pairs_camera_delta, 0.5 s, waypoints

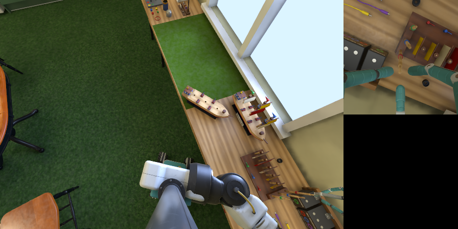R 753 413 775, 0 37 93, -22 -91 36, 28, tips 0 -20 199, 18 10 199, -18 10 199. Base. Camera 1192, -1 -36 -93

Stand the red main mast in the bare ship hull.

position x=+5 y=+57 z=+151 grip=+1 thumb thumb_x=+0 thumb_y=+1 thumb_z=+0 index index_x=-2 index_y=-1 index_z=+0 middle middle_x=+2 middle_y=-1 middle_z=+0
